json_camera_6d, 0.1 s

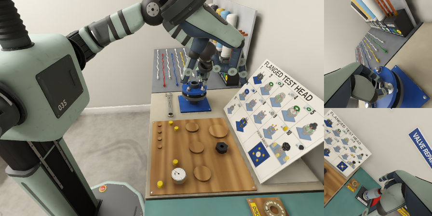R 89 -50 306, 5 81 59, 99 3 -13, 61, tips 13 -11 103, 13 89 104, 5 37 62, -9 34 56. L 204 -121 880, 6 80 59, 6 59 -81, 6, tips 13 -26 104, 13 -53 105, 6 -38 53, -9 -36 47. Base. Camera 573, -6 -80 -59
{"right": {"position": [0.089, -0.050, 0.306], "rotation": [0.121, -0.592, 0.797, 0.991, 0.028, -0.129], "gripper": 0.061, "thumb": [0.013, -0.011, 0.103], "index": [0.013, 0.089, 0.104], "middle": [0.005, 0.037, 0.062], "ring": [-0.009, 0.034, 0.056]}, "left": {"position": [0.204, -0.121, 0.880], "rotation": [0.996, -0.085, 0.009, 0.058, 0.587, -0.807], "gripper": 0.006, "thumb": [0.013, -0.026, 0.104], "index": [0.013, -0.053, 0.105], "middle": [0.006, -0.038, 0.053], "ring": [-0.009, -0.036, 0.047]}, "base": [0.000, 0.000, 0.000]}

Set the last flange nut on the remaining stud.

{"right": {"position": [0.089, -0.050, 0.306], "rotation": [0.121, -0.592, 0.797, 0.991, 0.028, -0.129], "gripper": 0.061, "thumb": [0.013, -0.011, 0.103], "index": [0.013, 0.088, 0.104], "middle": [0.005, 0.037, 0.062], "ring": [-0.008, 0.034, 0.056]}, "left": {"position": [0.204, -0.119, 0.881], "rotation": [0.996, -0.085, 0.010, 0.058, 0.587, -0.808], "gripper": 0.000, "thumb": [0.015, -0.040, 0.100], "index": [0.016, -0.038, 0.100], "middle": [0.006, -0.038, 0.052], "ring": [-0.009, -0.036, 0.047]}, "base": [0.000, 0.000, 0.000]}
